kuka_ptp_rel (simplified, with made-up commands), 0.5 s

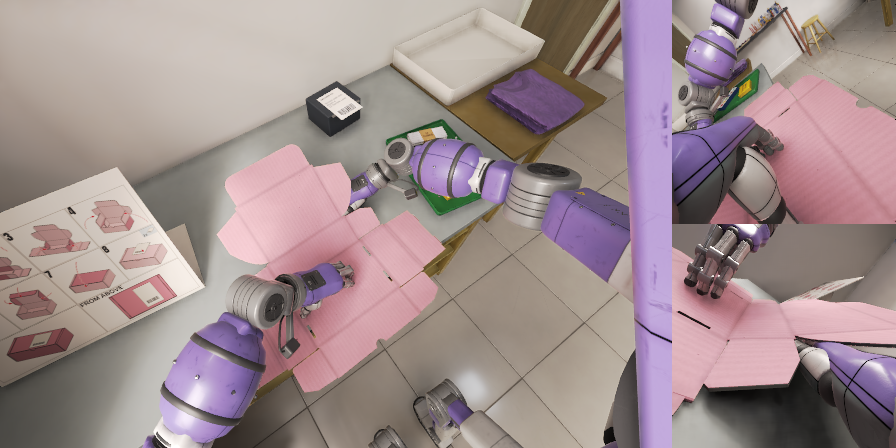R joints 82 29 -70 47 129 -55 -92, 593 -105 766, 8 33 -94, 21 91 34, 29, tips 55 104 74, 27 143 97, 5 154 102, -18 144 97. L joints 71 42 -64 108 76 -59 -38, 425 43 814, 6 -2 -100, -2 100 -2, 96, tips 16 14 122, 21 -105 124, 3 -110 124, -13 -107 122. Torso joints 417. Base. Camera 243 101 1453, 44 -24 -87, -56 -83 -6

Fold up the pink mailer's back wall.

R: PTP_REL {A1 1.35, A2 0.48, A3 -0.75, A4 4.19, A5 -1.49, A6 -5.57, A7 -0.24}
R: GRIP(29.6)
L: PTP_REL {A1 -6.98, A2 4.34, A3 -0.58, A4 12.84, A5 -26.45, A6 8.30, A7 8.22}
L: GRIP(83.8)
L: SET_thumb({thumb_x 0.0, thumb_y -1.8, thumb_z 0.0})
L: SET_middle({middle_x 0.9, middle_y 2.0, middle_z -0.1})
